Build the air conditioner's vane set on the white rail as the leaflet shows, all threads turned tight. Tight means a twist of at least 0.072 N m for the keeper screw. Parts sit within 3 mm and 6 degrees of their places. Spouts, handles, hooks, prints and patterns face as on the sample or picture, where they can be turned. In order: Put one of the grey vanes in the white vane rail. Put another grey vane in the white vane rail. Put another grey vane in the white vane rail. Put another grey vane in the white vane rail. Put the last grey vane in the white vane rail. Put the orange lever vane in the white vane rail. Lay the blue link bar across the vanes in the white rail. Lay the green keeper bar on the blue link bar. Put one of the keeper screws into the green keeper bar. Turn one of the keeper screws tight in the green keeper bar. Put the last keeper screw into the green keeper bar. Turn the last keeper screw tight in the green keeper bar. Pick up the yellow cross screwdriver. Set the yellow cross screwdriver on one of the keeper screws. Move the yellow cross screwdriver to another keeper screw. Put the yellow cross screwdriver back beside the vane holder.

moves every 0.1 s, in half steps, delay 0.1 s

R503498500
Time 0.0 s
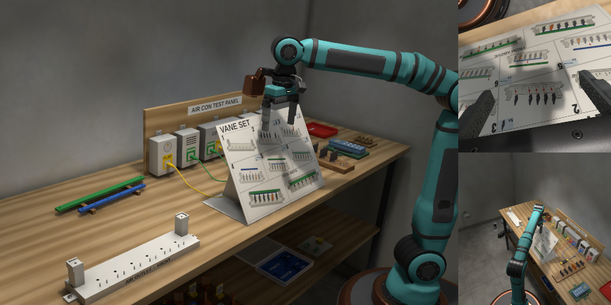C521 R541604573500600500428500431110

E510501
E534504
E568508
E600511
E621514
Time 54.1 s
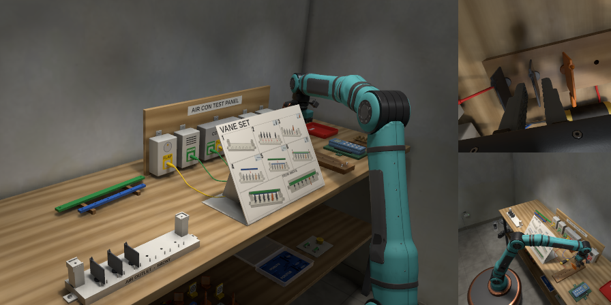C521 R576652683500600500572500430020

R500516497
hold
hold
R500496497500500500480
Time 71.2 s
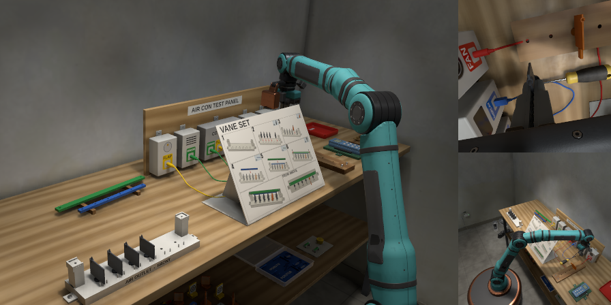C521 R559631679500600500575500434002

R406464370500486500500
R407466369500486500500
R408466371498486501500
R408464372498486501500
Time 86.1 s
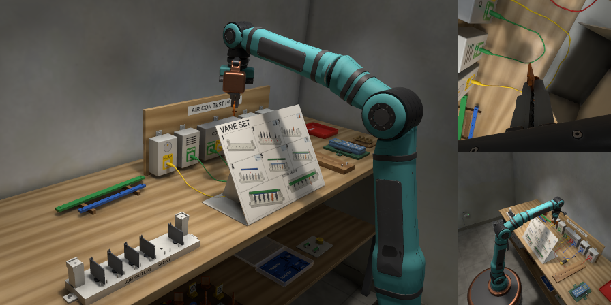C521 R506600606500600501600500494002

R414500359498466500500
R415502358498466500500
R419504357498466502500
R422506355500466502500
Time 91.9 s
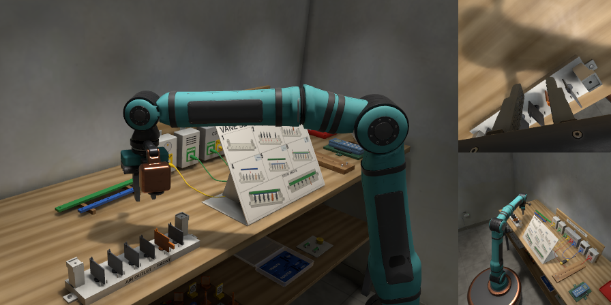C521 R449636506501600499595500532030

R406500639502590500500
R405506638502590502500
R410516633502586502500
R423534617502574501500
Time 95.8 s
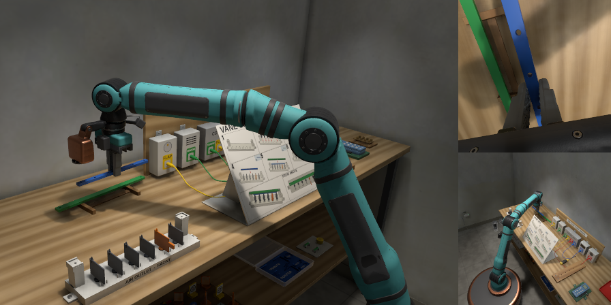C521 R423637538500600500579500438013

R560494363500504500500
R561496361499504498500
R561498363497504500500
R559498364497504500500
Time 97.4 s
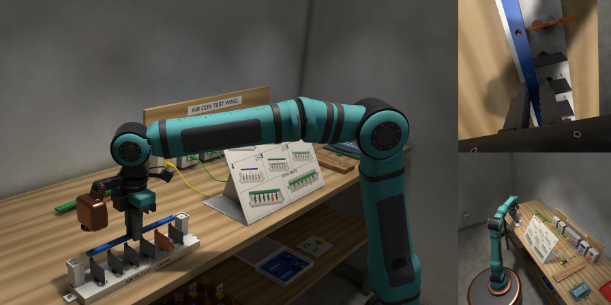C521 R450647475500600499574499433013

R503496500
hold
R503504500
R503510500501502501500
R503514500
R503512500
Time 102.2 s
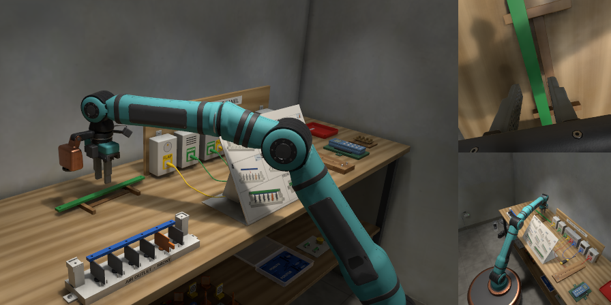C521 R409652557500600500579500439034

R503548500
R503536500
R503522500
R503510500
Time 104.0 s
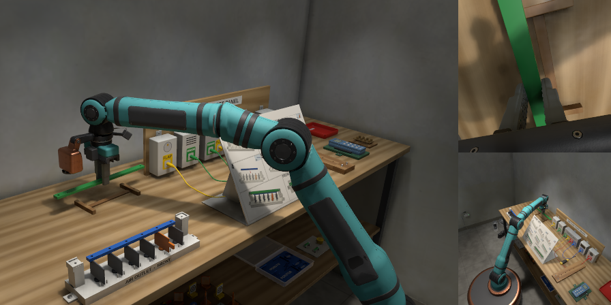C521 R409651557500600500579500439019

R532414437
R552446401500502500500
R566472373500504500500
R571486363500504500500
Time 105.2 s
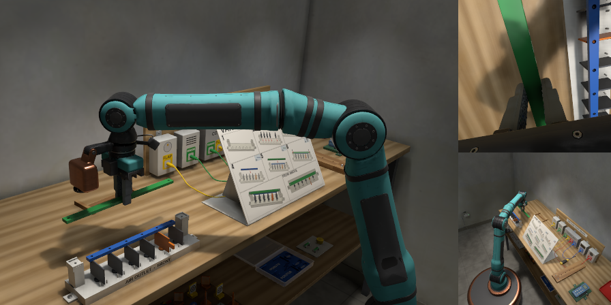C521 R440636494500600500575500434019

R555514393
R542532420497502500500
R524542457
R511542482
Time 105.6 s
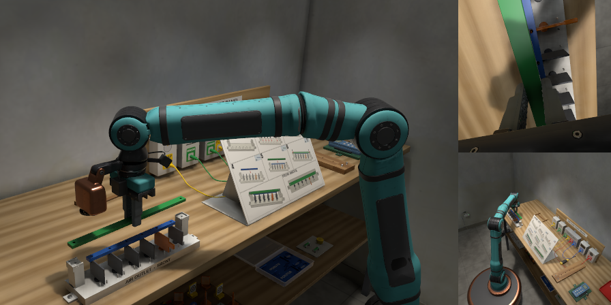C521 R449640476500600500574500433019

R504526496
hold
hold
hold
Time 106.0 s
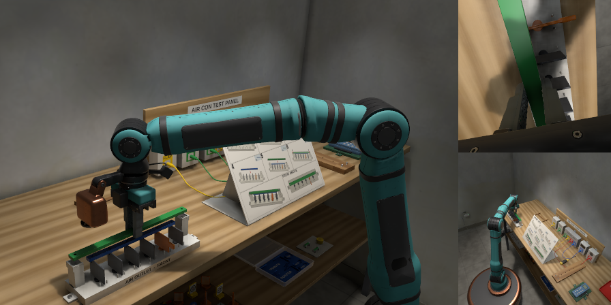C521 R450645475500600500574500433019

R503504500
R503512500500502500500
R503516500
R503514500
hold
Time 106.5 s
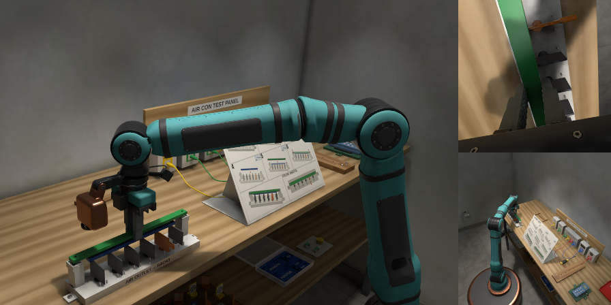C521 R450647475500600500574499432019

hold
R503498500
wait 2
R503496500501500501513
hold
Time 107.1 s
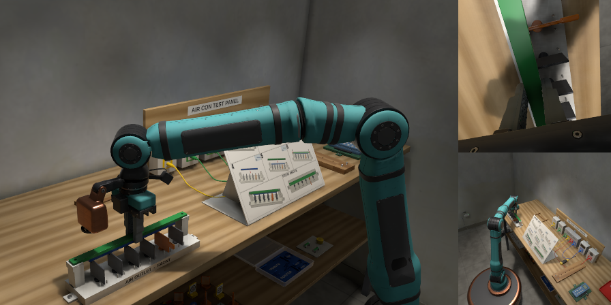C521 R450649475500600500574500432019

hold
hold
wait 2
R501482499
R503464500
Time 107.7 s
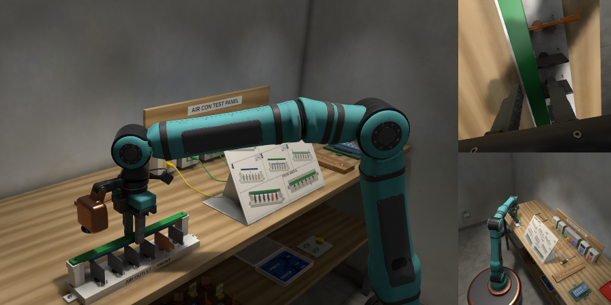C521 R450648475500600500574500432032

R511434506
R528418518500498500500
R563428545500496500500
R597454571500492500500
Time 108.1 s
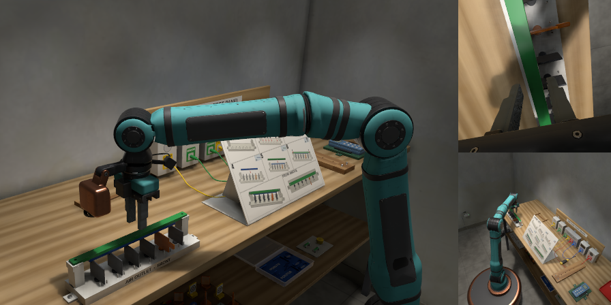C521 R452637477500600500574500433032

R623476592500492500500
R631484598500490500500
R634486599500492500500
R634486600500490500500
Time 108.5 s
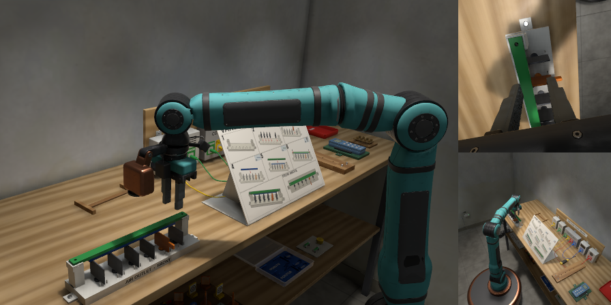C521 R474633493499600500578500437032

R633486599502490499500
R633486599502490499500
R633488601502492499500
R632488604502492499500
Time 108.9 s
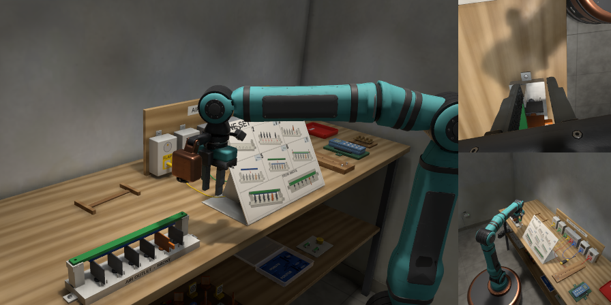C521 R497631511499600500581500442032

R631490606502492499500
R629492606502490499500
R627494608502490499500
R624494611502490499500
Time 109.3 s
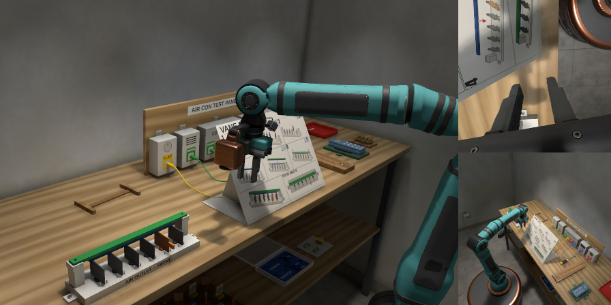C521 R520629529499600499585500447032

R623496615502492499500
R621500616502492499490
R618502616502492499500
R615502614502490499500
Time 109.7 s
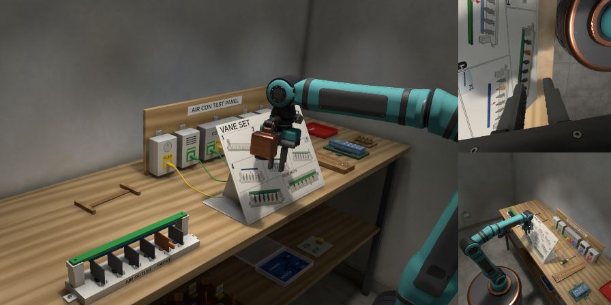C521 R542629550499600499587501451022

R611504615503490496500
R607506618503490496500
R606508621503492496500
R607510626502492499500
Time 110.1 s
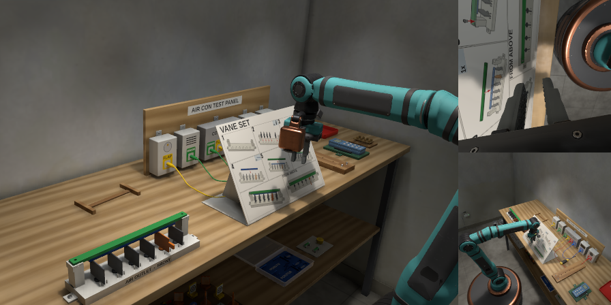C521 R562631571499600499590500457022

R608510628502492499500
R607512630502490499500
R605514631503490497500
R605516632503490497500
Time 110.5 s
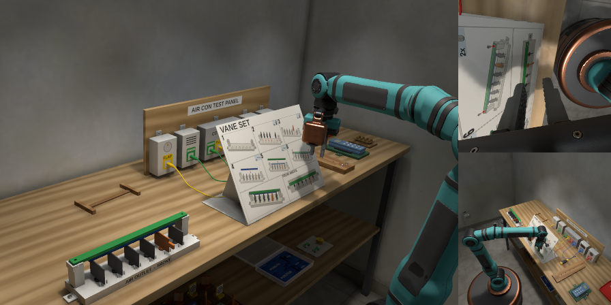C521 R581633593499600499593501462022

R604516633503492497500
R603516632501492497500
R603520631501492497500
R600528628501492497500
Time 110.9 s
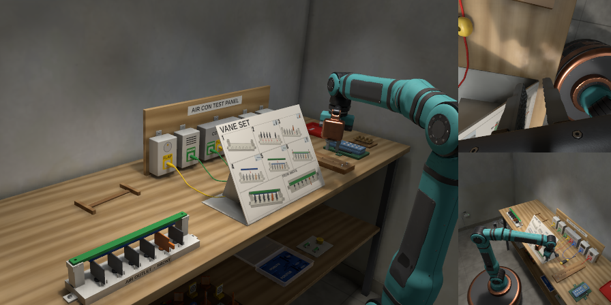C521 R599636617499600499595500468022

R588544612502492499500
R569558591502494499500
R545560558
R524550531
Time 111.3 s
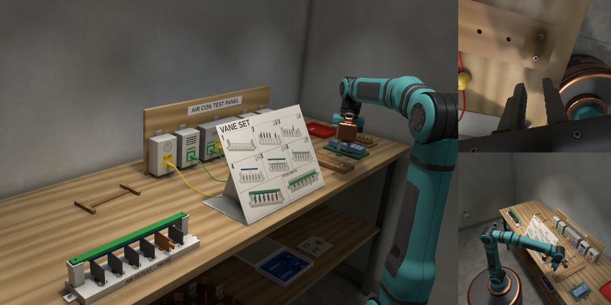C521 R614644636499600499596501472022

R508532512
hold
hold
R499498498
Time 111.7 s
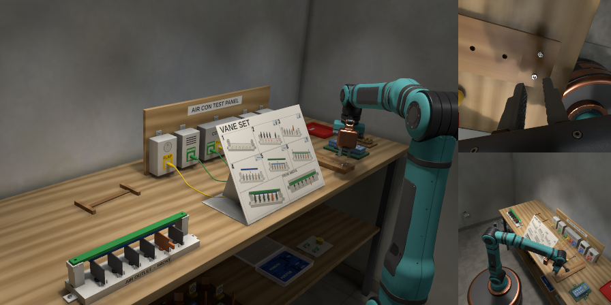C521 R616650638500600500596500472022

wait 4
R497498497
hold
hold
hold
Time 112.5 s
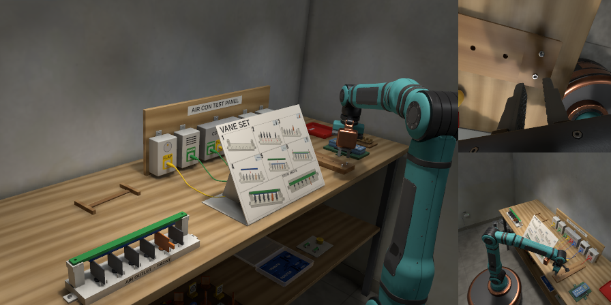C521 R615650638500600500596500472022

R501508496
R501520496
R501536496
R499542496
R499536496
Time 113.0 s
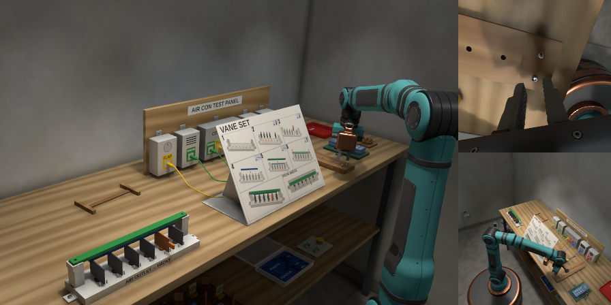C521 R615654638500600500596500472022

R499524498
R499510498
hold
hold
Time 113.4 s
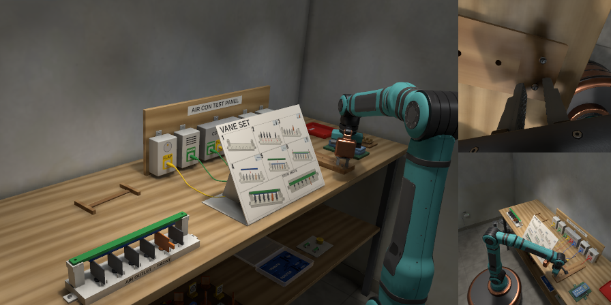C521 R615659638500600500596500472022

R501496496500500500478
hold
hold
R499498498
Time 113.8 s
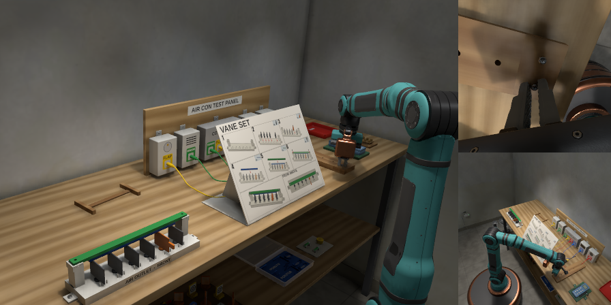C521 R615659638500600500596500472008

hold
hold
R499482498
R499464498
R498432494
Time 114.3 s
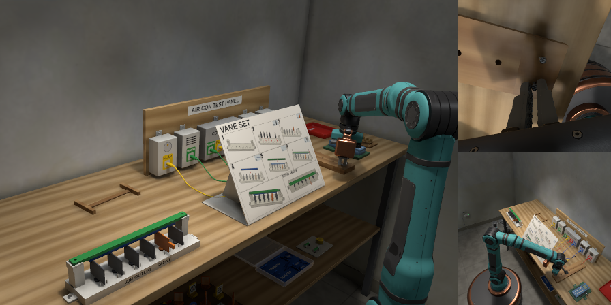C521 R615658638500600500596500472008

R494410487
R477402463
R456414434
R431442399
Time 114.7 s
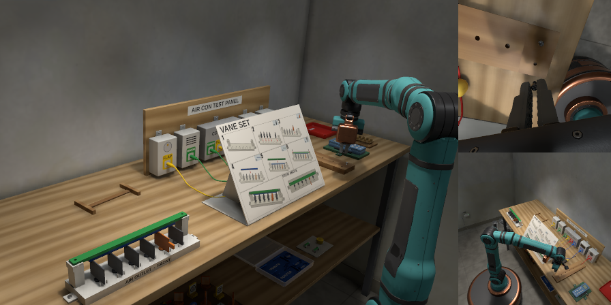C521 R613643634500600500596500472008

R418470376
R410488364
R407494360
R404494363499496502500
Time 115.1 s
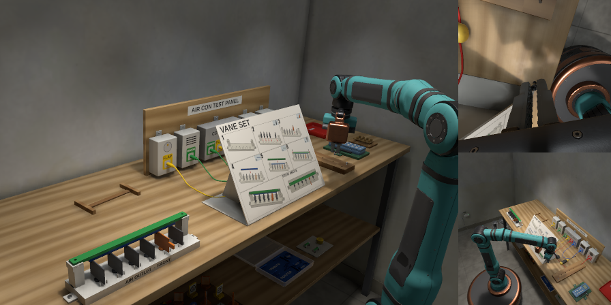C521 R598638613500600500596500472008

R402494364499494502500
R400494366498490501500
R397496366498488501500
R397496372499482502500
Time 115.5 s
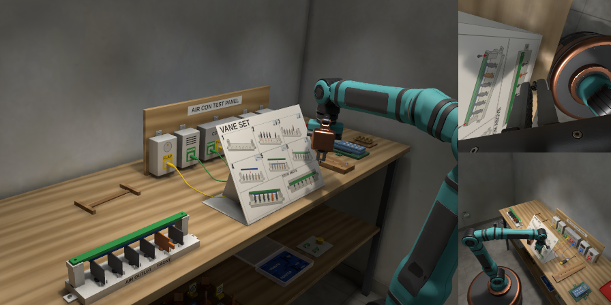C521 R580637589501600500597499476008

R395496377499478502500
R393494381498474502500
R391496385498472502500
R390496385498470502500
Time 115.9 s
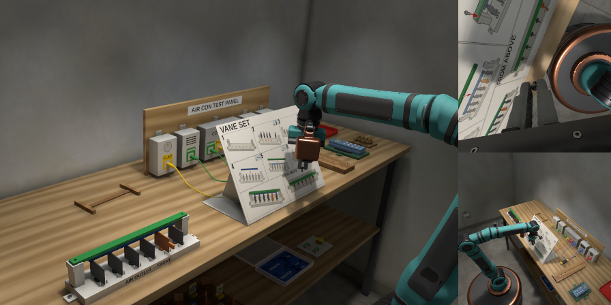C521 R561636567501600501599499489008

R390494385498466502500
R385494386498464502500
R381494386498460502500
R378496387498458502500
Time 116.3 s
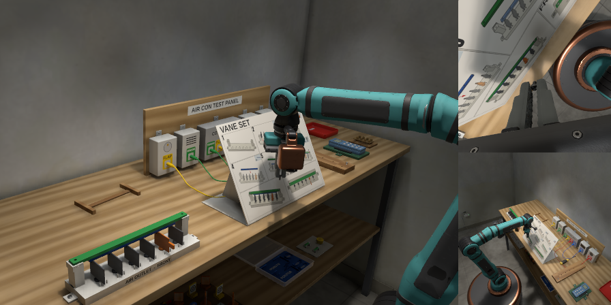C521 R541635547500600501600499510008

R374494387498456502500
R374494387498454502500
R373494389498452501500
R373496390497452501500
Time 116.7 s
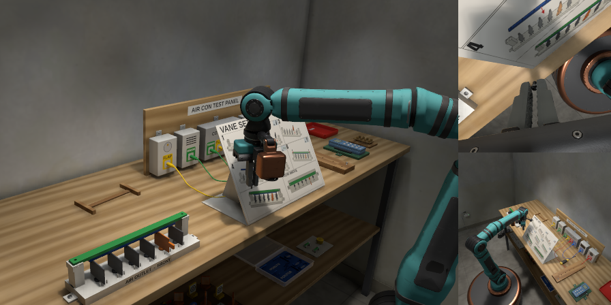C521 R519634527500600501593499536008

R373496390497452501500
R373496390497452501500
R371496389497452501500
R372496391499452502500
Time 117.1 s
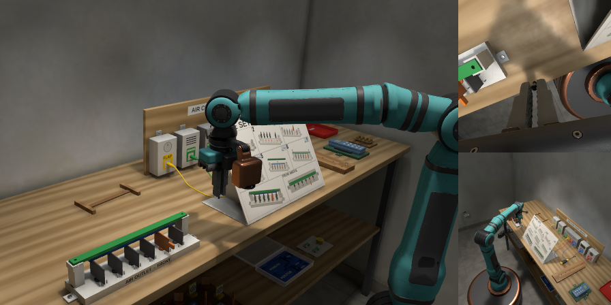C521 R496633508500600500578500562008

R372496391499450502500
R374494392499450501500
R373494390498452501500
R372494390498452501500
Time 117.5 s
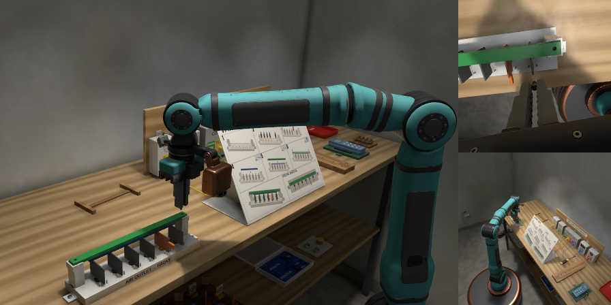C521 R473633488500600500556500583008

R375496390498452501500
R375496392498452501500
R375496393498452501500
R377494395500454500500
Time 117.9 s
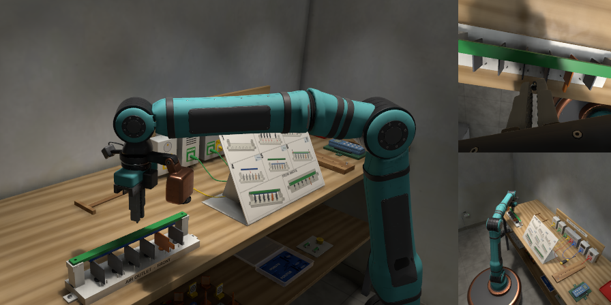C521 R450632468501600500529500596008

R379496395501454502500
R396510410500460502500
R419530429498468502500
R450544456498480502500
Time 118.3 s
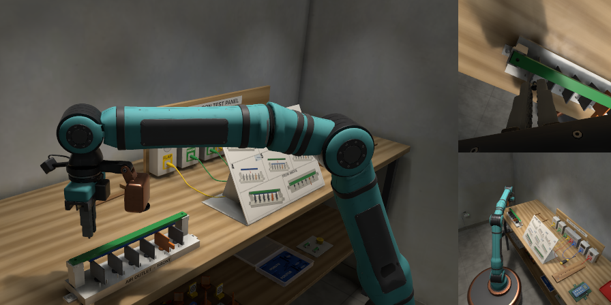C521 R429633451501600501502499600008

R476544480
R492530494
R500514500
hold
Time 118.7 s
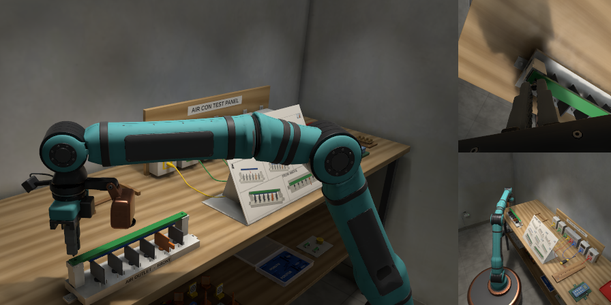C521 R424640447500600500496500600008

hold
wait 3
R506496500
R506496502
hold
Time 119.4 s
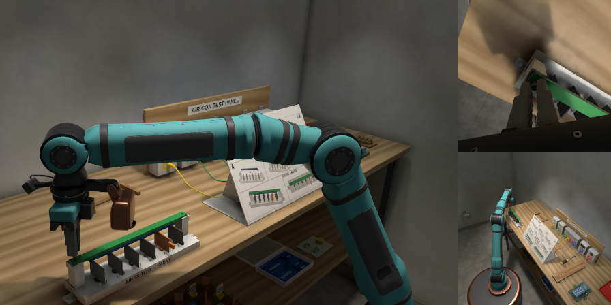C521 R424641447500600500496500600008

hold
hold
R504500500
R504506500
R504508500
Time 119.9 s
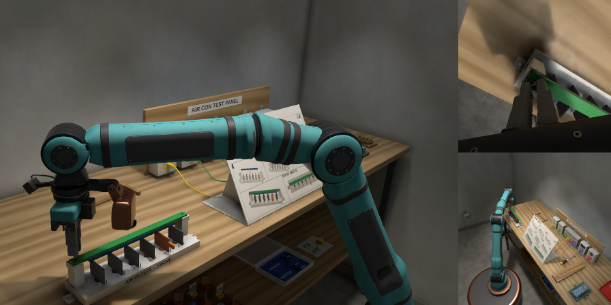C521 R425641447500600500496500600008

R502510500
R502508500
R504508498
R504508498
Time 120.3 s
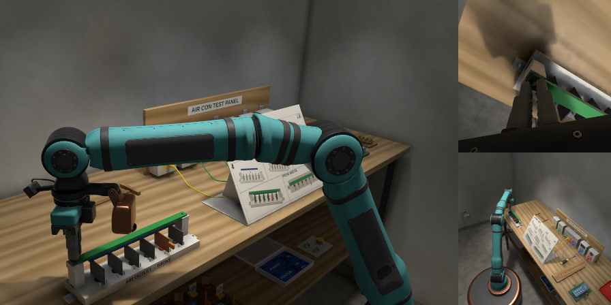C521 R424643447500600500496500600008

R504506498
R502504500
hold
hold
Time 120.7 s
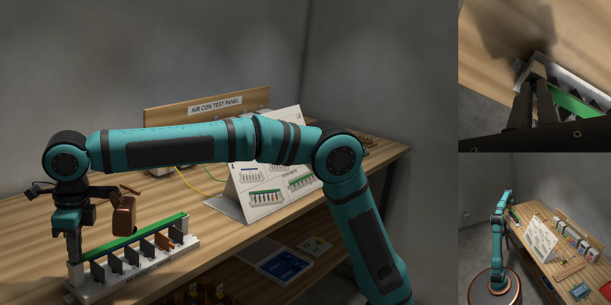C521 R425645447500600500496500600008

R502500500500522500500
R502500500500550500500
R502500500500584500500
R502500500500608500500
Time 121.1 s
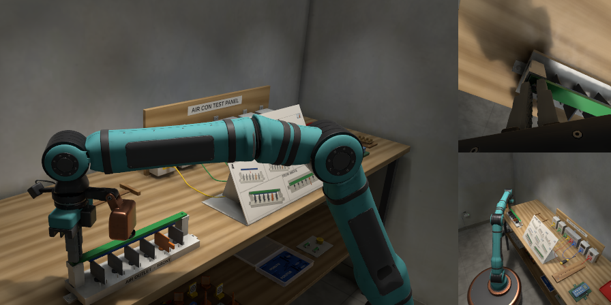C521 R425645447500600500515500599008

R502500500500622500500
R503500501500628500500
R503500501500628500500
R503500500500630500500
